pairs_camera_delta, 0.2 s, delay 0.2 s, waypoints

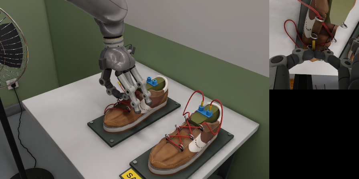R -50 25 790, 7 90 44, 80 21 -56, 0, tips 0 -12 158, 30 95 176, 0 7 161, -30 94 176. Camera 551, 3 -84 -54

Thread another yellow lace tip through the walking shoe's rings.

position x=+7 y=+1 z=+11 rotation rx=+0.3 ry=+1.5 rz=-0.5 grip=+1 thumb thumb_x=+0 thumb_y=+6 thumb_z=-3 index index_x=+0 index_y=+0 index_z=+0 middle middle_x=+0 middle_y=-10 middle_z=-7 ring ring_x=+0 ring_y=+0 ring_z=+0
